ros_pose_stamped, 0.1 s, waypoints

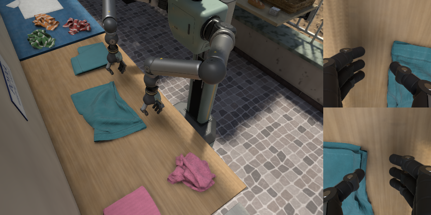R 491 -197 941, 5 0 -100, -100 1 -5, 40, tips 0 -30 145, 23 28 147, 0 28 146, -23 28 147. L 480 207 941, 5 0 -100, 100 -1 5, 40, tips 0 30 145, 23 -28 147, 0 -28 147, -23 -28 147. Base. Camera 856 879 1898, -35 -53 -77, -83 56 -1
right_pose: {position: {x: 0.4907, y: -0.1970, z: 0.9414}, orientation: {x: -0.703, y: 0.710, z: -0.017, w: 0.020}}
right_gripper: {position: 0.0400}
right_thumb: {thumb_x: 0.0000, thumb_y: -0.0300, thumb_z: 0.1454}
right_index: {index_x: 0.0230, index_y: 0.0281, index_z: 0.1470}
right_middle: {middle_x: 0.0000, middle_y: 0.0277, middle_z: 0.1465}
right_ring: {ring_x: -0.0230, ring_y: 0.0281, ring_z: 0.1468}
left_pose: {position: {x: 0.4798, y: 0.2070, z: 0.9408}, orientation: {x: 0.709, y: 0.704, z: 0.017, w: 0.020}}
left_gripper: {position: 0.0405}
left_thumb: {thumb_x: 0.0000, thumb_y: 0.0301, thumb_z: 0.1448}
left_index: {index_x: 0.0230, index_y: -0.0281, index_z: 0.1467}
left_middle: {middle_x: 0.0000, middle_y: -0.0281, middle_z: 0.1467}
left_ring: {ring_x: -0.0230, ring_y: -0.0279, ring_z: 0.1466}
base: {forward: 0.0000, left: 0.0000, turn_left: 0.000}

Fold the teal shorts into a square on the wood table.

right_pose: {position: {x: 0.5009, y: -0.2000, z: 0.9620}, orientation: {x: -0.703, y: 0.710, z: -0.016, w: 0.019}}
right_gripper: {position: 0.0408}
right_thumb: {thumb_x: 0.0000, thumb_y: -0.0301, thumb_z: 0.1452}
right_index: {index_x: 0.0230, index_y: 0.0282, index_z: 0.1469}
right_middle: {middle_x: 0.0000, middle_y: 0.0283, middle_z: 0.1471}
right_ring: {ring_x: -0.0230, ring_y: 0.0284, ring_z: 0.1467}
left_pose: {position: {x: 0.4904, y: 0.2091, z: 0.9608}, orientation: {x: 0.709, y: 0.704, z: 0.017, w: 0.019}}
left_gripper: {position: 0.0409}
left_thumb: {thumb_x: 0.0000, thumb_y: 0.0301, thumb_z: 0.1449}
left_index: {index_x: 0.0230, index_y: -0.0286, index_z: 0.1468}
left_middle: {middle_x: 0.0000, middle_y: -0.0290, middle_z: 0.1464}
left_ring: {ring_x: -0.0230, ring_y: -0.0277, ring_z: 0.1466}
base: {forward: 0.0002, left: 0.0000, turn_left: 0.000}
